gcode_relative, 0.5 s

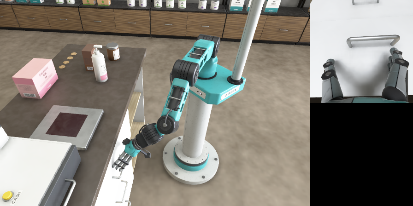R 683 124 145, 47 -47 -75, 70 71 -1, 106, tips 0 -69 119, 19 67 121, 0 67 121, -19 68 120. Camera 933 711 987, -46 -61 -65, -79 61 0

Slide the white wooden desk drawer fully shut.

G91 G1 X13.9 Y-13.5 Z-0.2
